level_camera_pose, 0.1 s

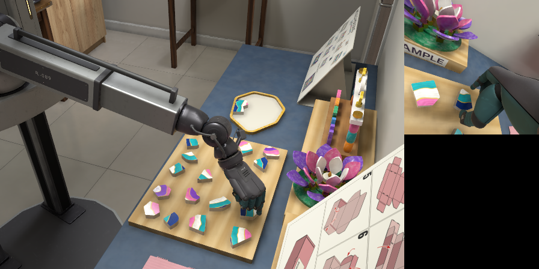R 128 824 739, -1 100 1, 73 1 -68, 30, tips 15 14 122, 15 82 123, 6 36 87, -9 31 78, -18 32 70. Base. Camera 1682, 0 62 79, 100 0 0
R532706435499600501573501432030t500500500i500500500m500500500r500500500l500500500 B500500500

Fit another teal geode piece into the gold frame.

R532707435499600500573501431031m500501500l500500501
